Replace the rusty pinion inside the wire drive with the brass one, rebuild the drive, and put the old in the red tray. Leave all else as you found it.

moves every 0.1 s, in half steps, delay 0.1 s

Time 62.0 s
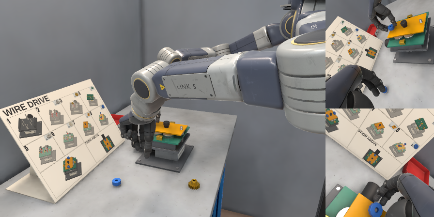C519 R489586466518597487418522552028t515525625i524568625m506568626r490541565l478539559e561534510 L487579394500600500541500409031t515476625i524430625m506430625r490460566l478461559e543513310

R509500505500618497500l501500500e464500437
R507500504501618498500e468500432
R510502500501618498500e469498431
R510502500500616500500e472494433
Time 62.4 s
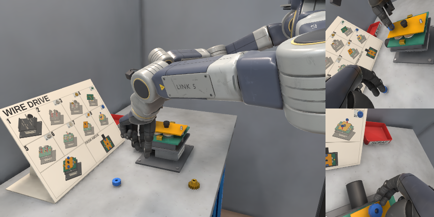C519 R489587467502597477489523597029t515525625i523569625m506568626r490541566l479539560e554534497 L487579394500600500541500409031t515476625i524430625m506430625r490460566l478461559e543513310

R508500499500604500500e478492441
R507500501501562498500
hold
R504498501499502502500
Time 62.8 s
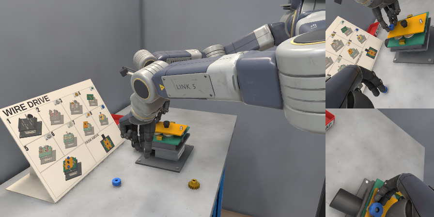C519 R490587467489598481547522585029t515525625i523569625m506568626r490541566l479539559e551534489 L487579394500600500541500409031t515476625i524430625m506430625r490460566l478461559e543513310

hold
hold
R502500501t500507500i500495500m500494500
hold
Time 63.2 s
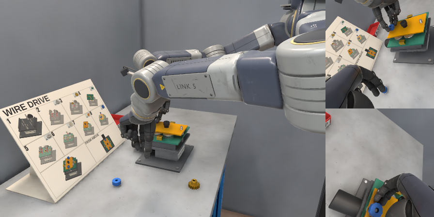C519 R490587467489597480547523585028t515525625i523568625m506568626r490541566l479539559e551534489 L487579395500600500541500409031t515476625i524430625m506430625r490460566l478461559e543513310

Rt500502499i500495500m500494499
Rt500505499i500499500m500498499
Rt501514496i500495498m500494497r500500499l500500499
R502500501500492500500t502523493i499492497m500491496r500500497l500500497
R499500502500452500500t503527490i499489496m499489495
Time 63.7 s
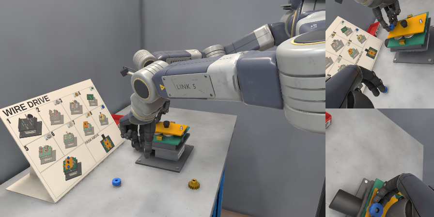C519 R490587466489597480545523587021t515528625i524564625m506564625r490541564l479539558e551534489 L487579394500600500541500409031t515476625i524430625m506430625r490460566l478461559e543513310

R497498503500408500500t503526491r500500497l501500497
R497498503500386500500i498489497r500500497e520502560
R497500503500384500500t502524492l501501498
R496500502500384500500r499500497l500500498e528496564
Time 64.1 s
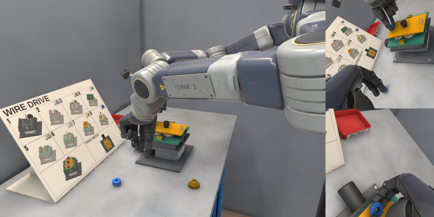C519 R490587466505597478481522596020t515529625i524564625m505563625r491540561l479539555e556535501 L487579394500600500541500409031t515476625i524430625m506430625r490460566l478461559e543513310

R497498500500384500500
R498498499500384500500t502525491r500501497l500500498e530490558
R500500497497384500500
R500500497497386500500
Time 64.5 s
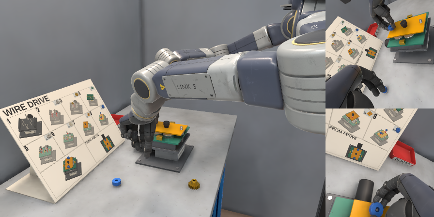C519 R490587466520597490414523546020t515529625i523564625m505563625r490541558l479540553e562533514 L487579394500600500541500409031t515476625i524430625m506430625r490460566l478461559e543513310

R501500496499388502500r499501499l500501499e517486532
R501500496500392500500e507476523
R503500497498396499500
R503500497498398499500i499488496m501490496r500501499l500501499
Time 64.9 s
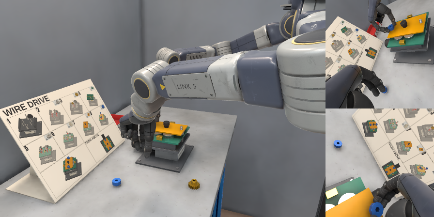C519 R490587466521597511413523457020t515529625i523564625m505563625r490542557l478541552e565530518 L487579395500600500541500409031t515476625i524430625m506430625r490460566l478461559e543513310

R504500498499400502500e483494486
R505500497499398502500
R507500498498396499500
R508500499498394499500
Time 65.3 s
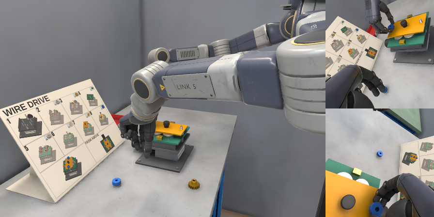C519 R490587466509597521458523412019t515529625i524564625m507563625r490543556l478542551e560529514 L487579395500600500541500409031t515476625i524430625m506430625r490460566l478461559e543513310

R508500499500388500500e455476445
R509500502500384500500
R509500502501382498500
R507500504501394498500
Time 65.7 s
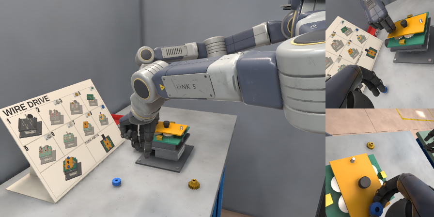C519 R490587466491598520539522411019t515529625i524564625m507563625r490543556l478542551e551524501 L487579394500600500541500409031t515476625i524430625m506430625r490460566l478461559e543513310

R506500502500438500500
R504500501500480500500
hold
hold
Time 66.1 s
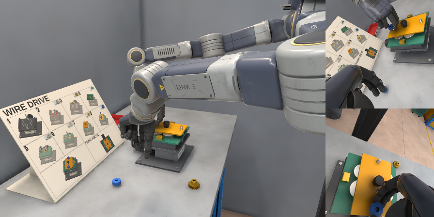C519 R490587466484598515570522432019t515529625i524564625m507563625r490543556l478542551e548522495 L487579394500600500541500409031t515476625i524430625m506430625r490460566l478461559e543513310

R504500501502500501500t501518495i498492498m499493498
Rt500505499i499498500m500498500
Rt500499500i500501500m500501500
R504500501500508500500t500498500i501502500m500502500
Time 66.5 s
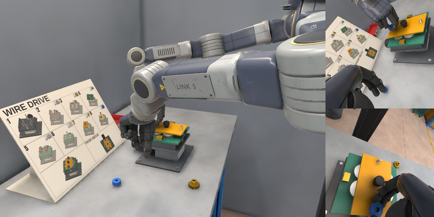C519 R490587466484597515570522432021t515528625i524565625m506563625r490543556l478542551e548522496 L487579394500600500541500409031t515476625i524430625m506430625r490460566l478461559e543513310

R502500501500550500500t500498500i500503500m500503500e508504528
R500498500502594501500t500498500i500503500m500503500
R499496502502612501500i500501500
R499496502499616502500r500500501l500500501e542526563
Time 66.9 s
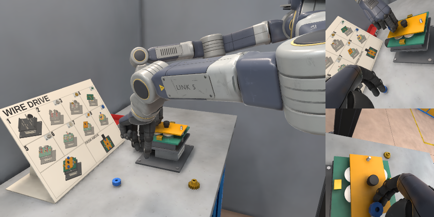C519 R490587466495597523521523405028t515524625i524568625m506567625r490543556l478542551e554526506 L487579394500600500541500409031t515476625i524430625m506430625r490460566l478461559e543513310

R497496500499612502500m500501500r500499502l500498502
R499498502499608502500t500500499r500499504l500499503
R499498502499606502500t500501500l500500504
R500498503499604502500t500501500i499501500r500499506l501499503
